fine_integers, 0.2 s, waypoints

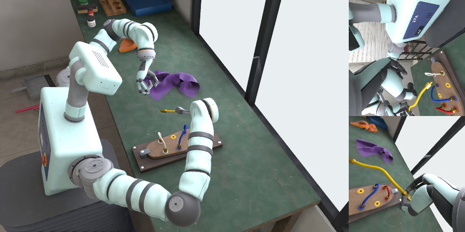R 532 -145 200, -10 13 -99, 80 60 0, 3, tips 15 27 91, 15 48 92, 6 37 53. L 408 24 255, 34 -46 -82, 80 60 0, 14, tips 14 -21 91, 15 -58 92, 5 -37 62. Base. Camera 149 -820 1084, 25 62 -74, 93 -38 0
53218,-14504,19980,-13377,-26684,-1104,289,1495,2736,9067,1547,4821,9171,553,3749,5280,40760,2416,25531,11531,22972,-3637,1438,1433,-2055,9062,1453,-5833,9153,499,-3672,6216,0,0,0

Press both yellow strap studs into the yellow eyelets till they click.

53220,-14500,19992,-13374,-26676,-1108,0,1561,3306,8803,1640,4297,8913,555,3753,5300,40744,2416,25533,11531,22973,-3638,1478,1440,-2060,9062,1455,-5838,9149,473,-3685,6191,18,-16,3
